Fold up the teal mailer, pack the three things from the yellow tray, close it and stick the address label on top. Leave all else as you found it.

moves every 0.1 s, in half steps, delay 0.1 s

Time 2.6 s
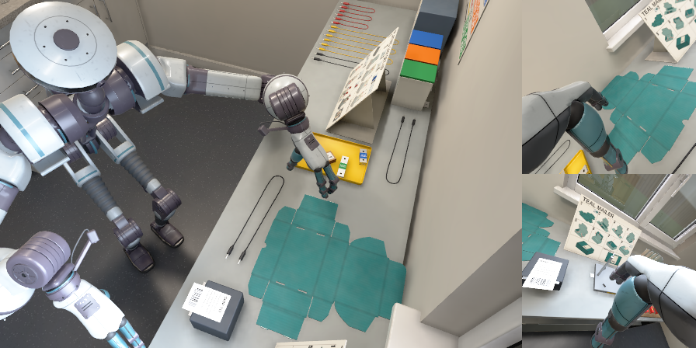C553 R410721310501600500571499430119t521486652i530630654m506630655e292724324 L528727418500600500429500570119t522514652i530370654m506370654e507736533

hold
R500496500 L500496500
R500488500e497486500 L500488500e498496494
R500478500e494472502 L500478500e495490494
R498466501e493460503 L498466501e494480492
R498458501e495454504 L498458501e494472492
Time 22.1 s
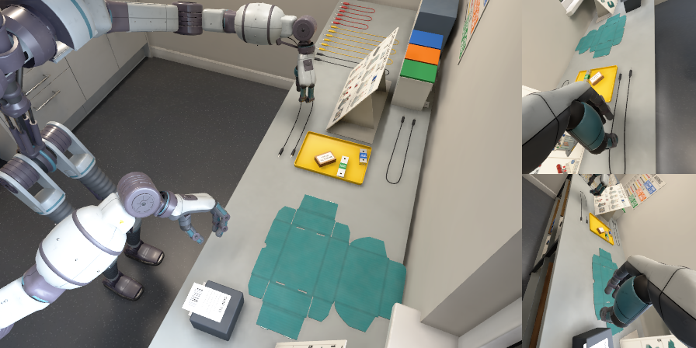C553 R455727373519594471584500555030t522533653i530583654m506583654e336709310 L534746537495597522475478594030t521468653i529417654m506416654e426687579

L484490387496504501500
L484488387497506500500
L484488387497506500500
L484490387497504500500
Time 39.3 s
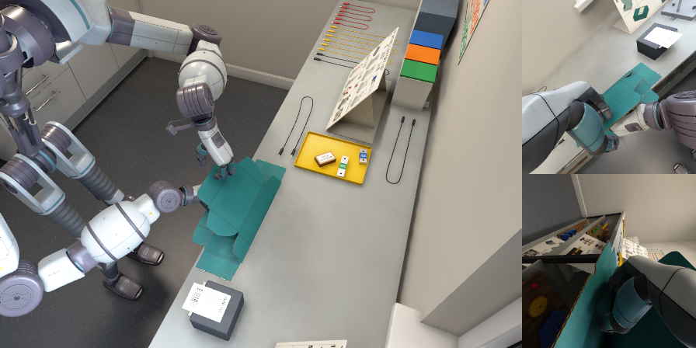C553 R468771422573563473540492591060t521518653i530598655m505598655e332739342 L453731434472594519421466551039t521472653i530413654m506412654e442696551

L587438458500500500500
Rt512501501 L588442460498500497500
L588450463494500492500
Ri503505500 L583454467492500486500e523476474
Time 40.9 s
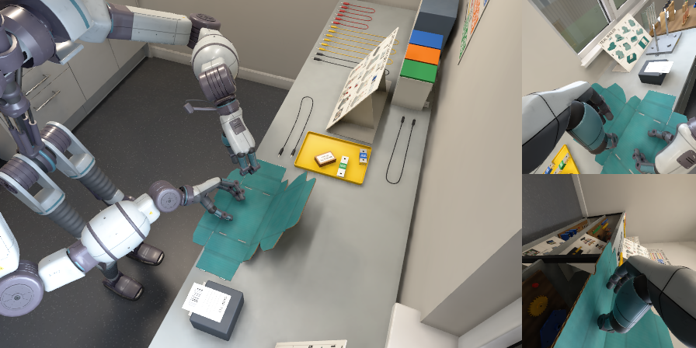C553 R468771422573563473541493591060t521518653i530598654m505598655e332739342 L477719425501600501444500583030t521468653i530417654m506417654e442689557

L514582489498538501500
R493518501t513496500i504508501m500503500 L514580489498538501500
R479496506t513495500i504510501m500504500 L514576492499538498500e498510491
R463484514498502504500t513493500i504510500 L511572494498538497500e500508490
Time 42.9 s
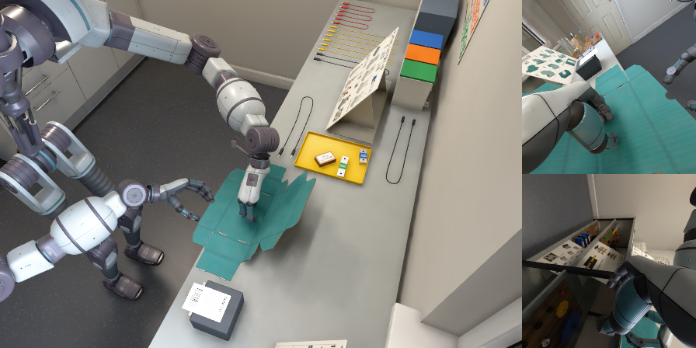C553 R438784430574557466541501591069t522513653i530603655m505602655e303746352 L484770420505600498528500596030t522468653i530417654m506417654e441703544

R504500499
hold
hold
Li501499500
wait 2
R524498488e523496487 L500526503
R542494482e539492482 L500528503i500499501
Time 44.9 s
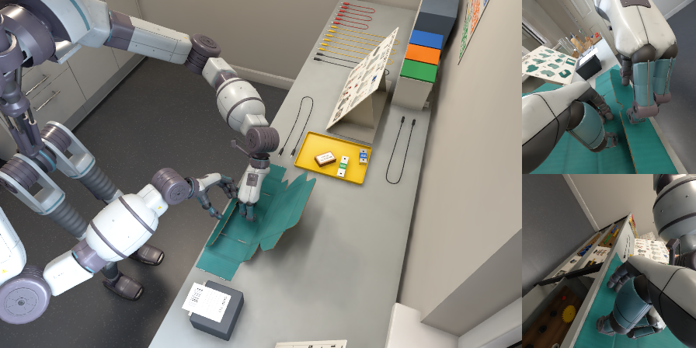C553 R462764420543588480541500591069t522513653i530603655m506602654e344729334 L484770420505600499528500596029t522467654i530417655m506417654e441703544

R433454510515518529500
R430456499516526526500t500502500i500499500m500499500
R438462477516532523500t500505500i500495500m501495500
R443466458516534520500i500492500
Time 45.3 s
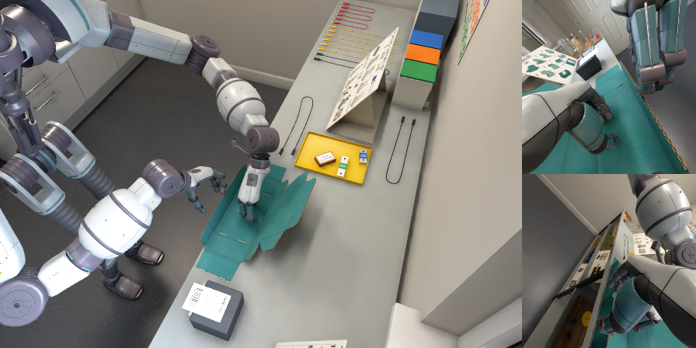C553 R449755421524596486553499585067t522514653i530602655m505602654e344728333 L484770420505600498528500596030t521468653i530417654m506417654e441703544

R450474438518534516500t500504500i500495500m501495500
R454476429520534515500t500504500i500495500m500495500
R456478423520532515500t500504500 Lt498498501
R460480424518532513500t499504500 L494526505i500498501
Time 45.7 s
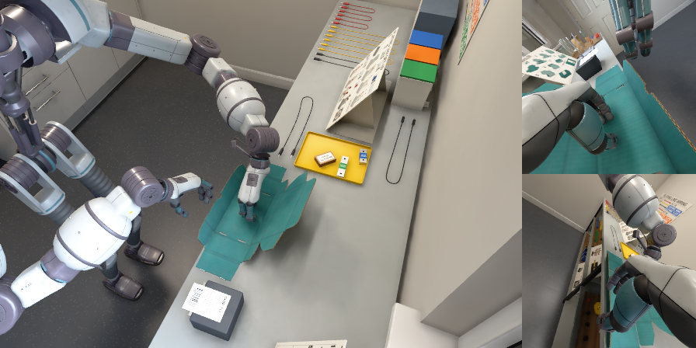C553 R437749409511599495571496570054t522520653i530594655m506595654e331728327 L484770420505600498528500596030t521468653i530417654m506417654e441703544

R483494434517530509500t500504499i500496499m500499500 L457516514e485500532
R508508445515528503500t499500500i500500499 L416506523e477496557
R520514451513526500500t499500500i500501500 L398500530t502499500
R519512454512526498500t500499500 L408496532t504500500
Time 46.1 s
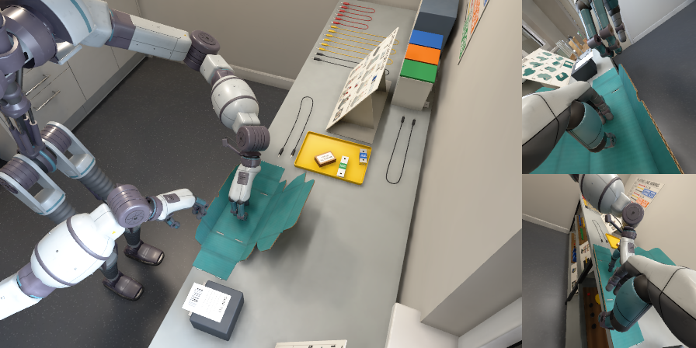C553 R435748397506600505584492553049t521523653i530592654m506593654e318725321 L474770423505600498528500596028t518466654i529417655m506417654e439702549

R519512454512526498500 L426494529
R518516452513526500500 L438496524t502501500i500501500
R518518452514526499500 L443502525i500501499
R519516454514526499500 L452504526500500500500
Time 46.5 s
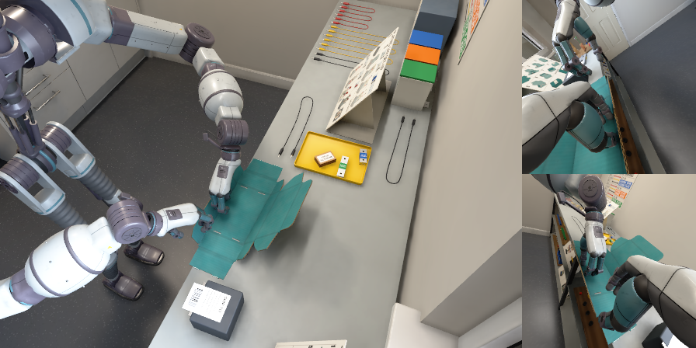C553 R439750388508599513592487536050t521522653i530593655m506593654e312726321 L459769428505600497528501596029t521466654i530416655m506417654e434701559

R519516457513526500500 L483502521494502489500t500501500
R519514457513526500500 L518502513490502478500
R522516457512526498500 L540502512486502473500
R523518456512528498500 L544502511485502471500
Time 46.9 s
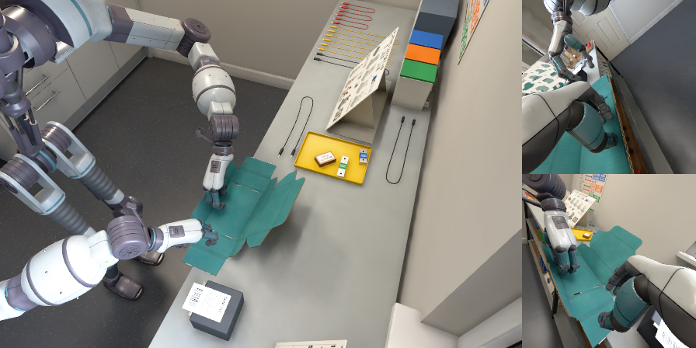C553 R443753379512597521597484518050t521522653i530593655m506593654e308728323 L458769432515599493529503596030t521467654i530417654m506417654e430699566

R528520462513528500500 L544502511485502468500
R535524467512526503500 L542502510485504468500
R544528475512526506500 L534508511485502468500
R555530476511526507500 L529514510483502470500
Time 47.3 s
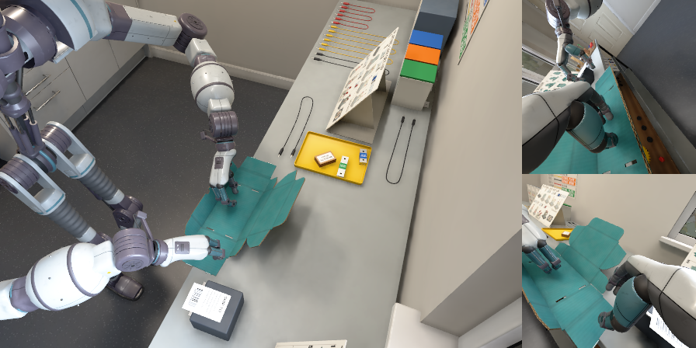C553 R450757371515595528599485498050t521522653i530593655m506593654e306732328 L468769433535592482532506595030t521467654i530417654m506417654e426698571

R559536481509526508500 L510528510483502470500
R557534485509524508500 L499534511485502471500
R537522491505516506500 L489530509489500480500
L495528507t502501500
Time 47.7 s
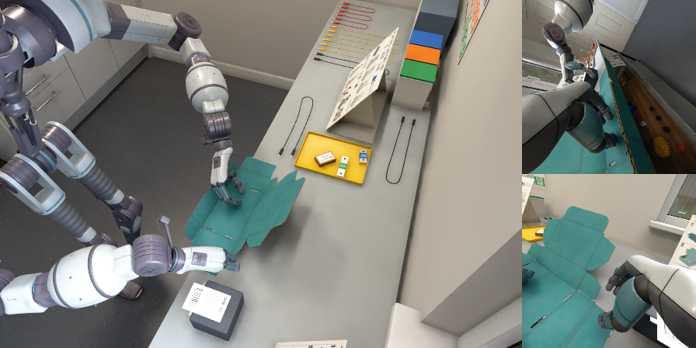C553 R461762368515593533598491480050t521522653i530593655m506593654e315737335 L471771434553580472535510593029t519466653i529416654m506417654e420699577

R504506499 L498524504503500500500t504502500
R503502500499500498500 L500524503i502501501
R503502500 Lt505502500
L500524503t506502501
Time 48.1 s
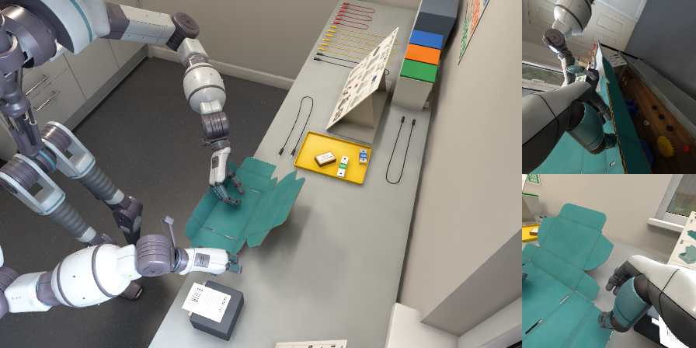C553 R461763368515593532597491479050t521522653i530593655m506593654e317738337 L470771434554579470535511593029t518467653i528417654m506417654e418700578

R512510511500500503500 L500526503i503501501
R528524532501502507500 L500528503t506502501
R532532543499500508500 L500530503t507502501
R522526541498492507500 Li503500501
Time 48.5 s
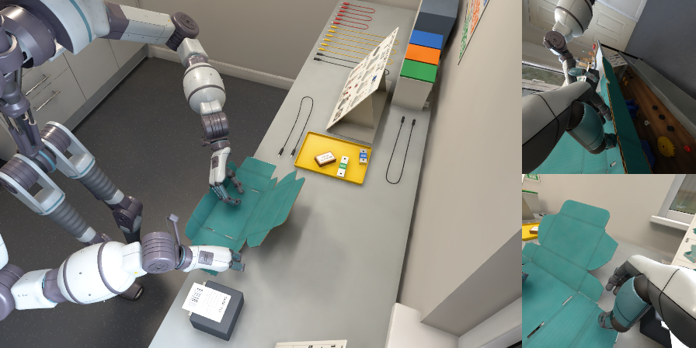C553 R464766372513594532597494478050t521522653i530593655m506593654e320739339 L470771434555578470535511593030t519467653i529418655m506417654e418700578

R500514528497482505500 Lt507501501i504499500
R477500516493472503500 Lt508502501
R468492508491466502500
R474490506490462500500
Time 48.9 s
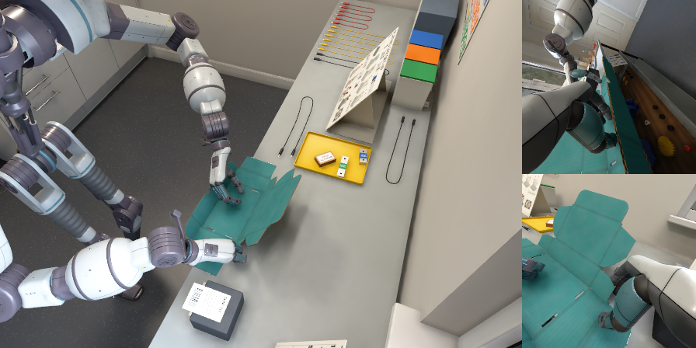C553 R462768377505595529600497492051t521522653i530594655m506593654e324739339 L471771434555578470535511593029t520466653i530416654m506417654e418700578

R483492508490462497500
R491492507489462496500 Lt508502501
R493492511489462496500
R495492509488462497500i501499499 Lt508503501
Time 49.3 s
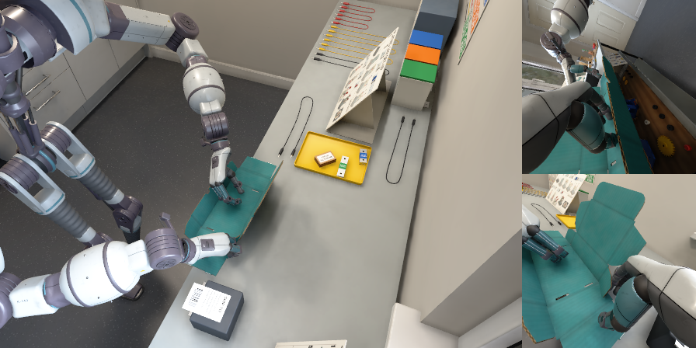C553 R458767378501597522598495519051t521522653i529594655m506593654e324733331 L471771434555578471534511593029t520467653i530417654m506417654e417701578

R497492512487464493500
R500490513486466488500i501499500
R501492517486468486500 Li503501501
R502490522485468484500 Lt508503501
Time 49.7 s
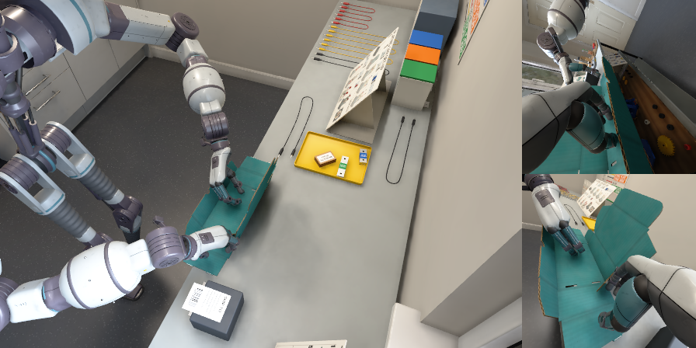C553 R456765379502599513591492542049t521522653i530593654m505591654e326728326 L471771434555578471534510593030t521467653i530417654m506417654e417701578

R508488532483466483500m501503500
R514490543483464483500m501504500 Lt509500500i503498501
R519498549486464486500i500501500m500501500
R523504551490466488500i499501500
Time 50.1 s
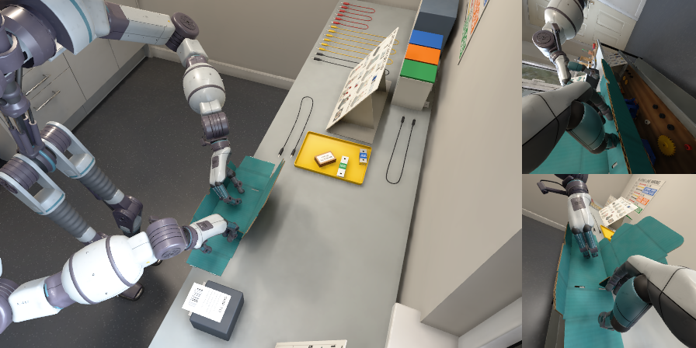C553 R458763387514599503575488565050t521522653i530592654m506594654e331726324 L471770434555578470535511593030t521468653i530418655m506417654e418701578

R532512549498466491500
R544524539506466498500 Li502498500
R544522526508474501500 Lt509500500
R527514512 Li502497501
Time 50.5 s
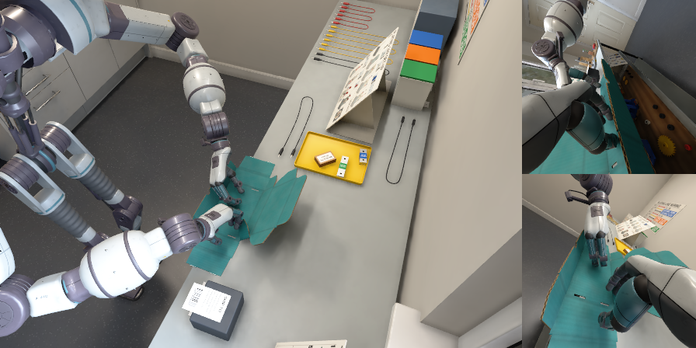C553 R465766395516598507559485579050t521522653i529593654m506593654e338726327 L471771434555578471535511593031t521468653i530417654m506417654e418701578

R487496506498498504500m500500501 Lt509500501i502498501
R438474506490504503500 Lt503498500i501500500
R404460505484508502500 Lt502494499i500503499m500502499
R390458501486510501500 Lt502493499i500504499
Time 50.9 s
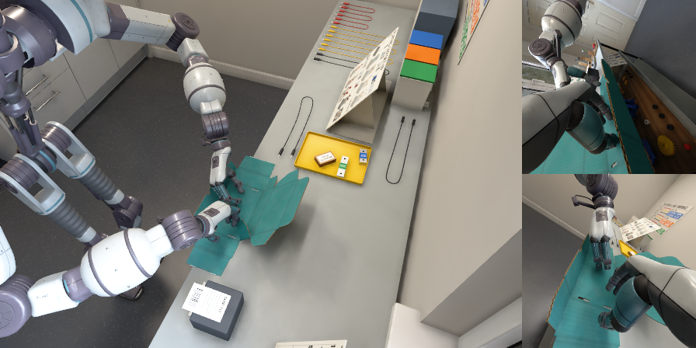C553 R458764397515599504559488580050t521522653i529593654m506593655e339725326 L471771435555578471535510593030t520468653i529417654m506417654e418700578

R389460489487512500500 Lt502494499m500502500
R390466481490512497500
R389476486492512499500
R387494503495508504500 Lt503499500i502502500
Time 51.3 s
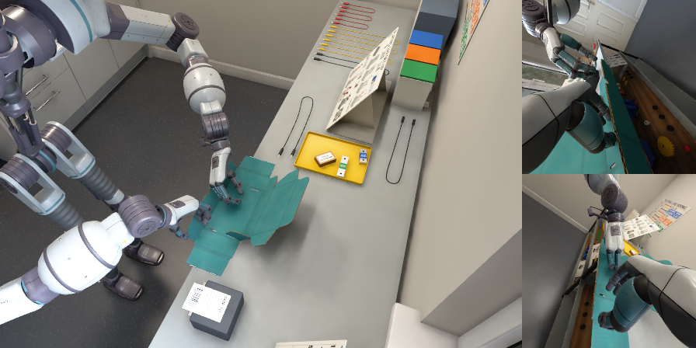C553 R436756394517598494565494576050t521522653i529593654m506593655e321722318 L471771434555578470535511593025t519464652i528418654m506419654e418701578

R393510517496506508500 Lm500499500
R405522519496504508500 Lt503501500i502501500
R440538517493504503500 Lt503501501i502500501
R487558513492502496500 Lt503502501m500499500
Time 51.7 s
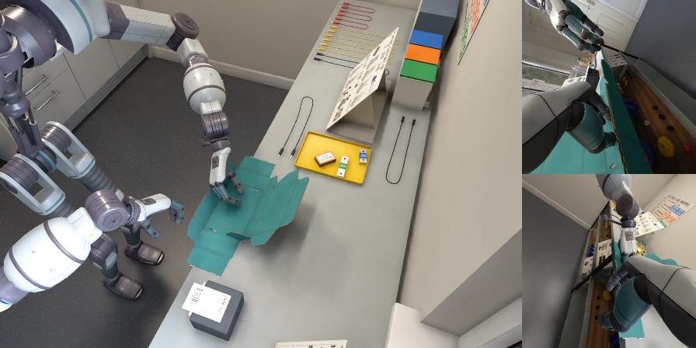C553 R415757397513599490568498573050t521522653i529593654m506593655e305719314 L471771434554578470535511593025t519464652i528418653m506418654e418700578

R527564502492498493500 Lt503501501i502501501
R550552483493494495500
R560530470499490498500 Li502500500
R568510461505486503500 Lt503502500
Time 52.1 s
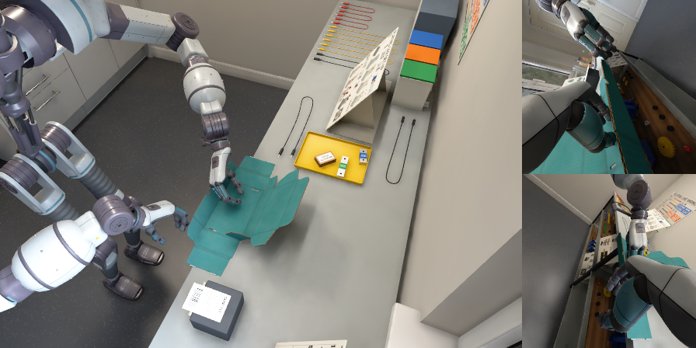C553 R420768396517597485567500574050t522522653i529593654m506593655e303722318 L470771434554578470535512593025t519464652i528418654m506418654e418700578

R574494461513484510500m500500499 Li502499501
R579484468521480514500 Lt503503501
R583478482525480516500 Lt503501501i502500501
R584480502523482513500m499502500
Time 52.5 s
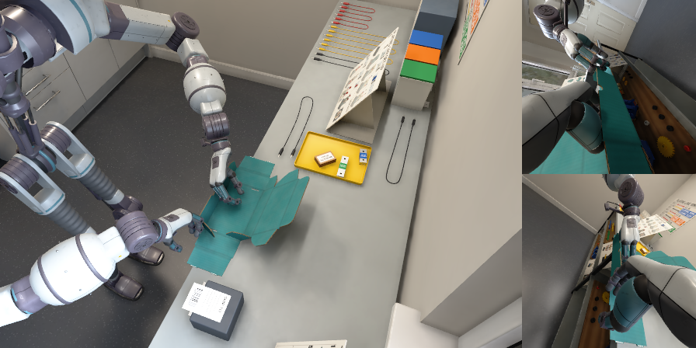C553 R434766389512599497557496582049t521522653i529593654m506591654e316718314 L471771434554579470535511593026t519464652i528419654m506418654e418700578

R574488528517488509500m499503500
R556498550514492504500 Lt502502500
R528508564513496500500
R502520570512500496500i501501500m500500501
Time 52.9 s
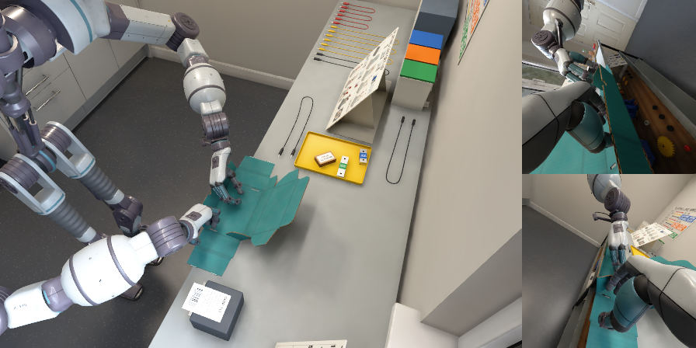C553 R446764397507599510550488586050t521522653i529592654m505594654e332719317 L471771434554578470535511593025t519464652i528418654m506418654e418700578

R488524556509502495500
R489516532m501499500
Ri500502501
hold
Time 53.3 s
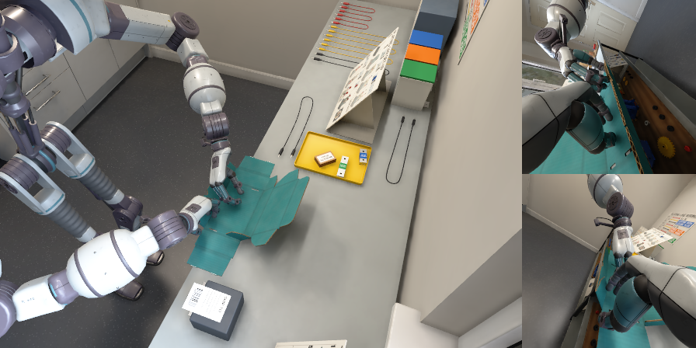C553 R445767406509599515550483585050t522522653i530592654m506594654e331724322 L471771434554578470535512593026t519464652i528419654m506418654e418700578

hold
hold
R504470492488496492500 L498530504t503501501
R506438485478492485500 L498532504
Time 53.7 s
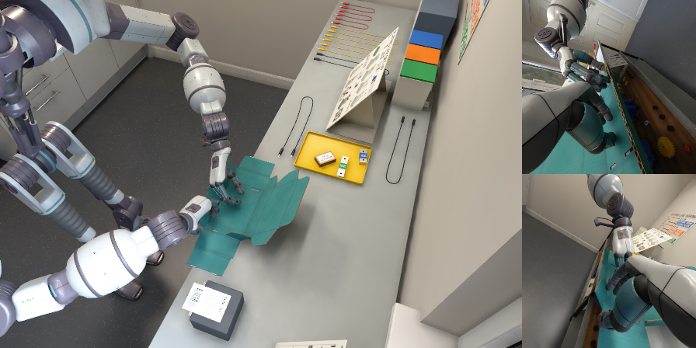C553 R445767406509598515550483585051t522522653i530594655m506593654e331724322 L471771434554578470535512593026t519464652i528419654m506418654e418700578

R508418478469490481500i501500499
R501428479469490481500i500499499
R480450472473492478500 Lt503502501
R453478463476494473500
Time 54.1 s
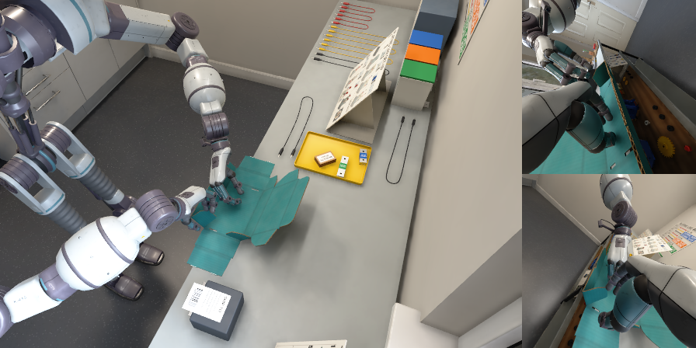C553 R445752401523597496543494590050t521522653i530593654m506593654e334718317 L471771434555578470535512593025t519464652i528418654m506418654e418700578

R431502455481496469500 Lt503503501
R420512451482496468500
R423522452482496468500
R429536457482498468500 Li502499501
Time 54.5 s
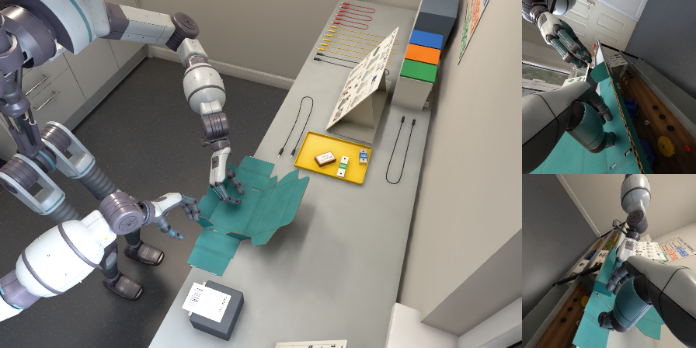C553 R432751391543589483539498592050t522522653i530593654m506593654e316713309 L471771434555578470535511593025t519464652i528418654m506418654e418701578

R448564470483500470500
R464590480486500470500
R476608489486498470500
R482610487488500472500 Lt503503501
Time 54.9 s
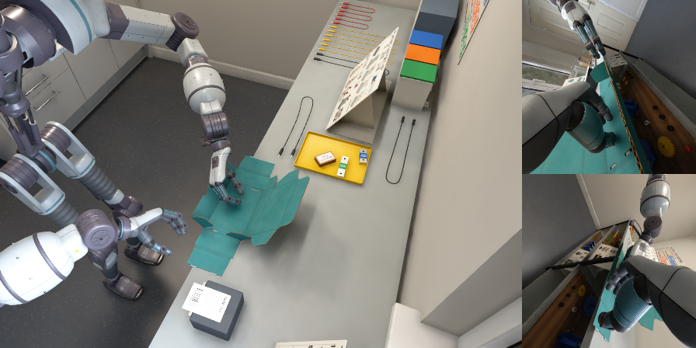C553 R423764385561575475538499592050t522522653i530593654m506593654e293710309 L470771434555578470535512593025t519464652i527418654m506418654e418700578

R502598486490500478500
R528582480493500485500
R552568476
R561552474
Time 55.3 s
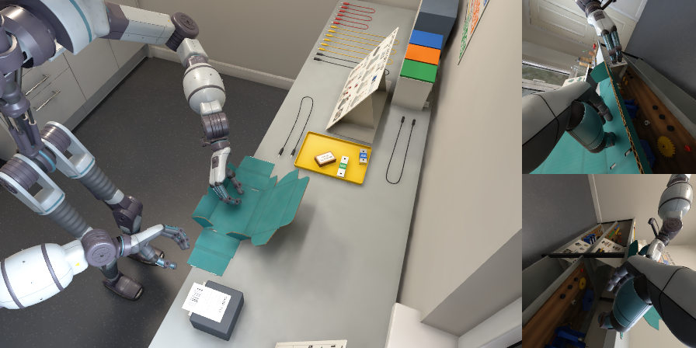C553 R425781382571564471538500593050t522522653i530593654m506593654e283718317 L470771434555578470535511593025t519464652i527419654m506418654e418701578

R549504478
R528458488
R515432503
R518430519
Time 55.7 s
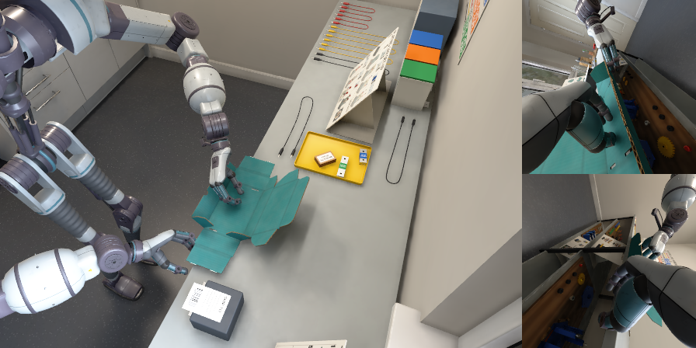C553 R433780378571564471538500593051t522522653i530593654m507594654e290718316 L470771434555578470535511593025t519464652i527419654m506418654e418700578

R525436528505500503500m499499500
R531440526513500507500m498500500e540494489
R537444514524500514500e552472472
R540444502532498521500e563450454
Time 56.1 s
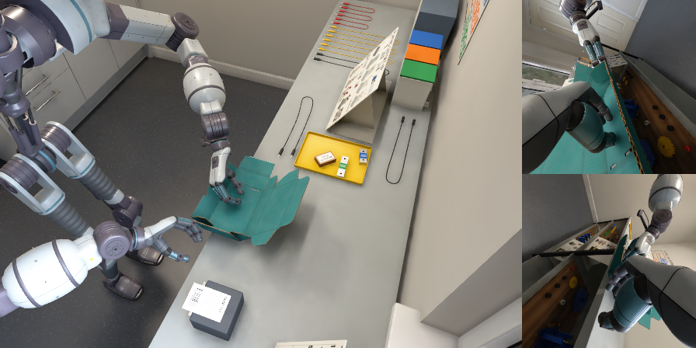C553 R436767384570567474537497593050t522522653i530593654m506592654e296716313 L470771434555578470535511593025t519464652i527419654m506418654e418701578

R542444492536496523500
R541448490537496524500
R542456495537494524500
R543466499537492524500m500501501
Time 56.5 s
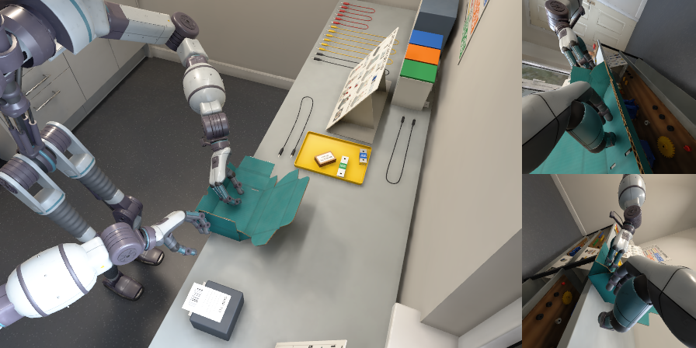C553 R443756384559581493537481591050t522522653i530593654m505593654e308705304 L470771434555578470535511593025t519464652i527419654m506418654e418700578

R545474505536490523500e561472487
R546478512534490524500
R547486534534488524500
R551496554532488523500
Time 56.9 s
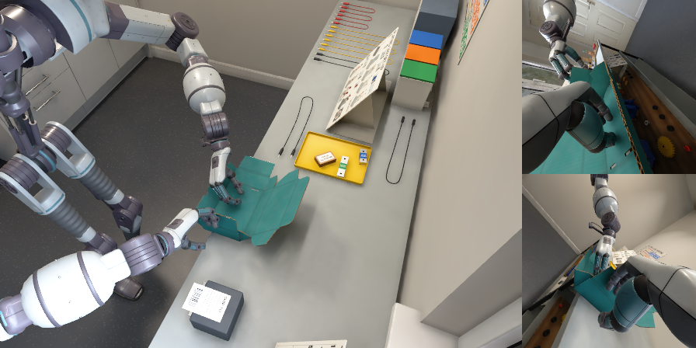C553 R451751386545588517535465587050t522522653i530593654m505593655e320699300 L470771434555578470535511593025t519464652i527419654m506418654e418700578

R550514572525488521500
R544528575515490519500
R533540558502492519500m501500499e573518534
R522548534492494522500i500504501
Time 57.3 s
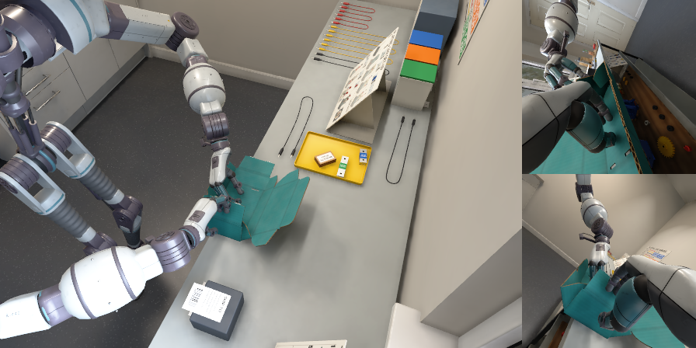C553 R459754401531589534534456583049t522522653i530590654m505594655e335707309 L470771434555578470535511593025t519464652i527419654m506418654e417700578

R509546505482496519500
R498546488478498517500i500504501
R496548485482500512500
R498540491485500507500i501497501
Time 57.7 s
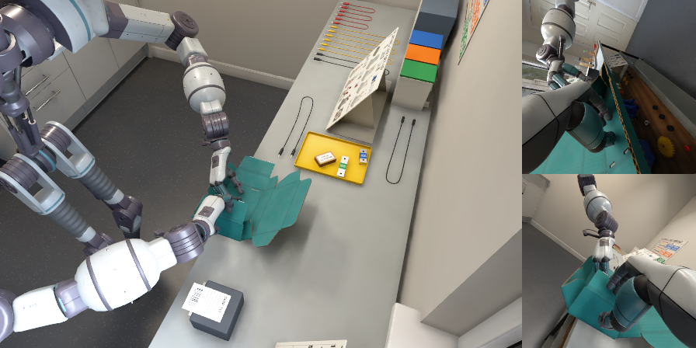C553 R459757402520594527536467587054t522522653i529600654m506593654e345705311 L471771435555578469535512593022t518462652i527416654m506423653e418700578

R499506496481502502500i501493501
R500468500473504498500i501490501
R500436500468504495500i501488500
R500410500468504492500i501492500e527434470
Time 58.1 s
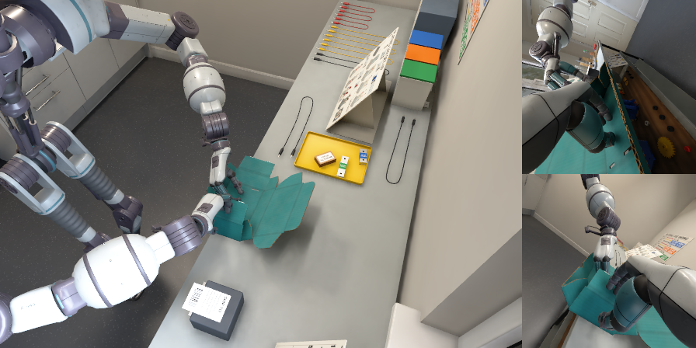C553 R459754401520596518537475589051t522522653i530594655m506593654e346702309 L470771435554578470535512593025t518463652i527418654m506418654e417700578

R499404498469502494500t500501500i501496500
R499414498472502494500i500496500m500499500 L500528503i502499500m500499500
R502446499482502497500t500504500i499495499m500495500 L500510503t503505501i502497501m500497501
Rt500507500m500492500 L502488503508500507500t503510501i503492501m500493501
